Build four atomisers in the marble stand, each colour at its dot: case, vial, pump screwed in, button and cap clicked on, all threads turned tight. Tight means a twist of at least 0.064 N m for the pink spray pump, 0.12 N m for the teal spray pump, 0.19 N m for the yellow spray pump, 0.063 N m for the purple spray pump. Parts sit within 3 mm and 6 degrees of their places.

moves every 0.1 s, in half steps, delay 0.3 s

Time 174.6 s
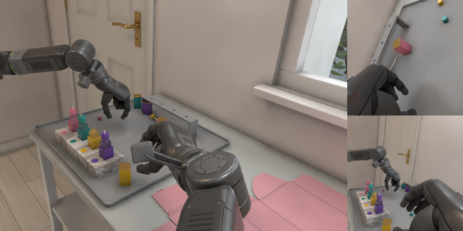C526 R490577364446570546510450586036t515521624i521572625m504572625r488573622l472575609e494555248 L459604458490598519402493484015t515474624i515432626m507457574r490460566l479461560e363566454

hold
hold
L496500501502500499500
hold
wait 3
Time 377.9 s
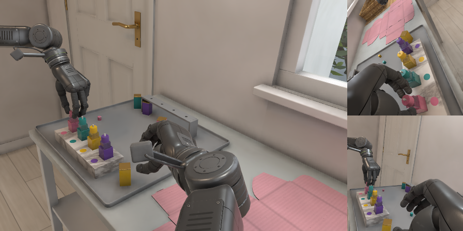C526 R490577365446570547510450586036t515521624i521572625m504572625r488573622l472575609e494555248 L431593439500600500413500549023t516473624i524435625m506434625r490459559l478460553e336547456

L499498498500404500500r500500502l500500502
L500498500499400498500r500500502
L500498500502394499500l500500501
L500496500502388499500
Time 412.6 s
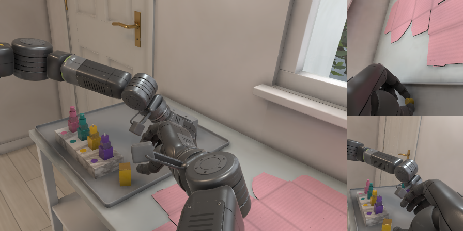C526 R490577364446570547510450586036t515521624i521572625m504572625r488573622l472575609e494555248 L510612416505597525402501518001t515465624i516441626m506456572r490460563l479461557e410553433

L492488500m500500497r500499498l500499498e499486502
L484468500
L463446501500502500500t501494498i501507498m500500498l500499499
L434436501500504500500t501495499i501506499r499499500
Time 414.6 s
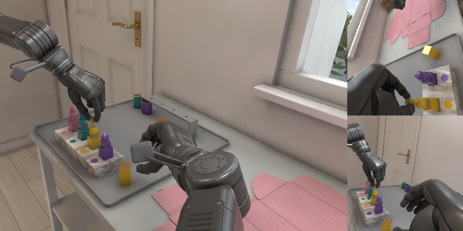C526 R490577364446570547510450586036t515521624i521572625m504572625r488573622l472575609e495555248 L451585416508597525404500529002t516465625i516442626m507456566r490458559l479459553e360536457

L496500501
L496504501498500501500
L496508501
L496506501
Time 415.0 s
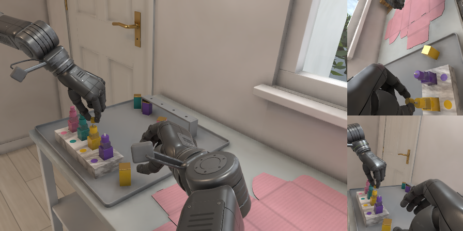C526 R490577364446570547510450586036t515521624i521572625m504572625r488573622l472575609e494555248 L451585416507597525405500530001t516465624i516441626m507456568r490458560l478459554e361536457

L496506501
L498506499499500498500
L498508499
L498508501
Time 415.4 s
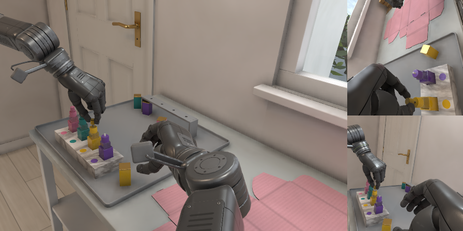C526 R490577364446570546510450586036t515521624i521572625m504572625r488573622l472575609e494555248 L451586417507597524405500530001t516465624i516441626m507457568r490458560l478459554e360537457

hold
L498500501
hold
hold
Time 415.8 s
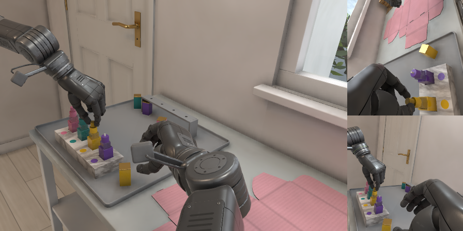C526 R490577364446570547510450586036t515521624i521572625m504572625r488573622l472575609e494555248 L451588416508597524405500530001t516465624i516441626m507457568r490458560l478459554e360538458

Lt500497499i500503499
Lt501500500i500501500
Lt500501500i500499500
Lt500502500i500498500
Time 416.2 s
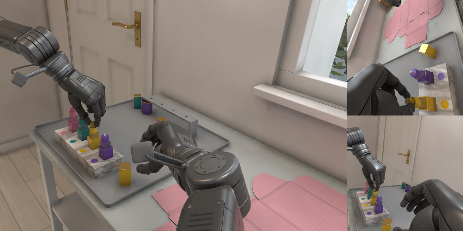C526 R490577364446570547510450586036t515521624i521572625m504572625r488573622l472575609e494555248 L451588417508597524405500530001t516465624i516441626m507457568r490458560l478459554e360538458

Lt500502500i500498500
Lt500503500i500497500
Lt499504500i499494499m500500502r500500502l500500502
Li499496499m500501503
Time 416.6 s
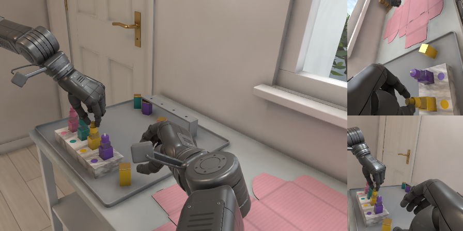C526 R490577364446570547510450586036t515521624i521572625m504572625r488573622l472575609e494555248 L451588417508597524405500530003t516466624i516440627m507457568r490458560l478459554e360538458

Lm500501503
Lm500500502r500500502l500500502
L499488504500498500500m500500502
L501468510498494501500m499500502r500500502l500500502
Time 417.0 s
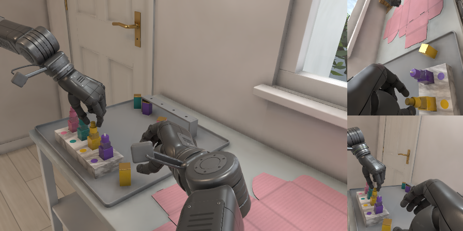C526 R490577364446570547510450586036t515521624i521572625m504572625r488573622l472575609e494555248 L451588417508597524405500530010t515470624i515435626m507457570r490458561l478459556e360538458

L506460530494484502500i500501500r500500502
L513472550490472503500m500499502
L518490568488462503500r500501501l501501501
L519500572488458501500m500499501
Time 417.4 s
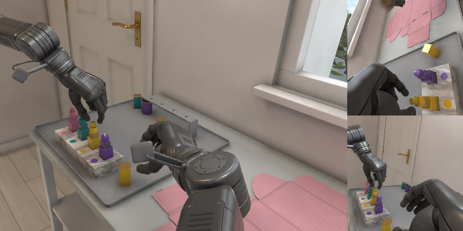C526 R490577364446570546510450586036t515521624i521572625m504572625r488573622l472575609e494555248 L451586417507597524404500528010t515471624i515434626m507457573r490458563l478460558e360537457

L516502568487458499500r500501501
L515504566487460499500e500500500
L515504564487460497500
L516504562487460497500
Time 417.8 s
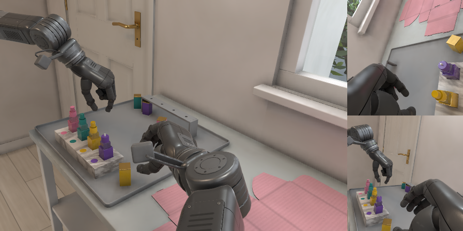C526 R490577365446570546510450586036t515521624i521572625m504572625r488573622l472575609e494555248 L455583430500599516400500503010t515471624i515435626m506456574r490459565l479460559e360537457

L514506560489460497500
L513506559489460497500
L513506559488458495500
L513504557488458493500
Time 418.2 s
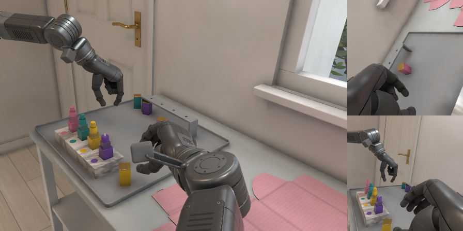C526 R490577364446570547510450586036t515521624i521572625m504572625r488573622l472575609e494555248 L458584442498600507403500477010t515471624i515435626m506456574r490459566l479461559e360537457

L513506557490460492500
L510506555490460492500
L511506557490460492500e512504499
L510506555489458490500e512502499
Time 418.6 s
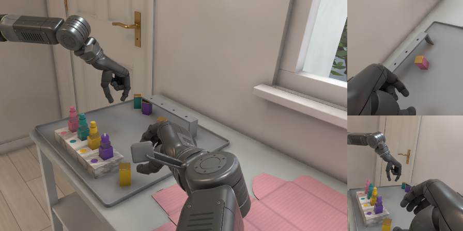C526 R490577364446570546510450586036t515521624i521572625m504572625r488573622l472575609e494555248 L461586453501600498413500451010t515471624i515435626m506456574r490459566l479461559e361539457

L510508555491460490500
L510508553493460489500
L510508553493460489500
L510508553493458489500
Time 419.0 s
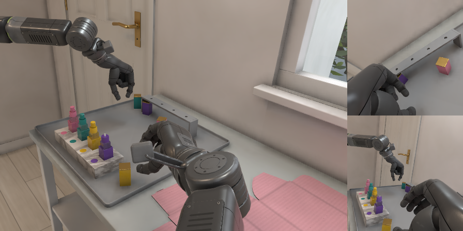C526 R490577364446570546510450586036t515521624i521572625m504572625r488573622l472575609e494555248 L464587463508599492429500429010t515471624i515435626m506456574r490459566l479461559e363541457

L512508553495458489500
L511508551494460487500
L512510553496460486500
L510510553496460486500
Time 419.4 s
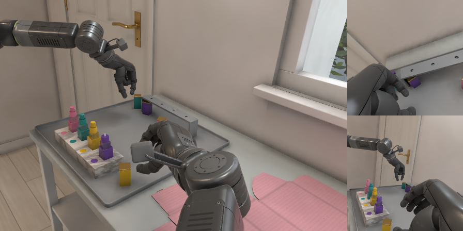C526 R490577364446570546510450586036t515521624i521572625m504572625r488573622l472575609e494555248 L467589474517598490451500413010t515471624i515435626m506456574r490459566l479461559e366543457

L510510553498460486500e531506494
L510510555498458486500
L512510555498458486500
L512512555499460488500
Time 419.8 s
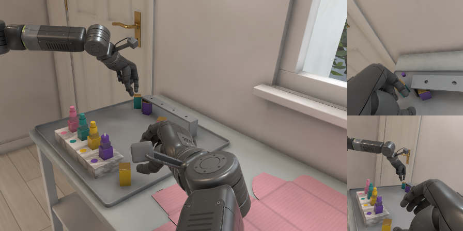C526 R490577364446570546510450586036t515521624i521572625m504572625r488573622l472575609e494555248 L470591483526596492472500404010t515471624i515435626m506456574r490459566l479461559e371545456

L513514557501460487500
L513514559503460487500
L513516559505458486500
L514518562505458486500
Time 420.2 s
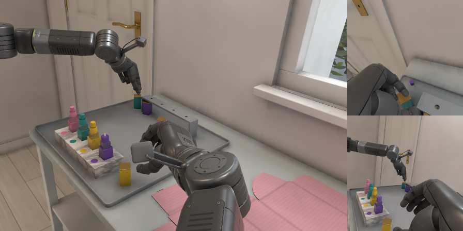C526 R490577364446570546510450586036t515521624i521572625m504572625r488573622l472575609e494555248 L473594494536593499499500400010t515471624i515435626m506456574r490459566l479461559e377547454

L515522556505462486500
L513524550503466489500
L509518533504476493500
L502510516
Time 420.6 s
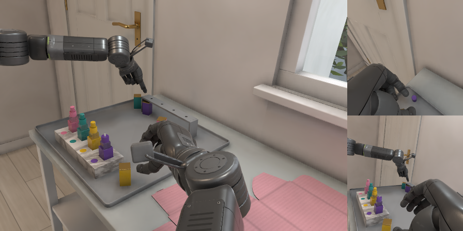C526 R490577364446570546510450586036t515521624i521572625m504572625r488573622l472575609e494555248 L477598507543590513530500404010t515471624i515435626m506456574r490459566l479461559e387550450

L497502505
hold
hold
L496518499
